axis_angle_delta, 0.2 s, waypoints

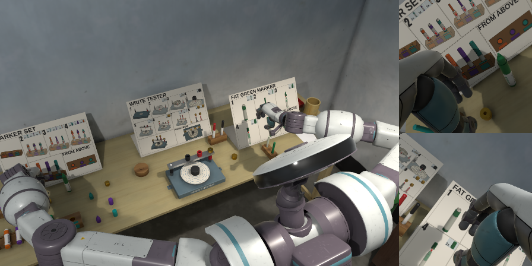R 731 -371 238, 44 -11 -89, 90 0 44, 38, tips 22 29 154, 34 87 155, 9 88 155. L 871 685 112, 0 0 -100, -100 9 0, 36, tips 21 -30 153, 33 -86 154, 9 -86 155. Base. Camera -268 465 1309, 66 -32 -67, -43 -90 1

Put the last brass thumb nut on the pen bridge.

right position: 0.0 0.0 0.0; rotation: 0.76 0.02 -0.65 0.2; gripper: 3.8; thumb: 0.0 0.0 0.0; index: 0.0 0.0 0.0; middle: 0.0 0.0 0.0
left position: 0.0 0.0 -0.8; rotation: 0.66 -0.72 0.22 0.4; thumb: 0.0 -0.1 0.0; index: 0.0 0.0 0.0; middle: 0.0 0.0 0.0
base: 0.0 0.0 0.0
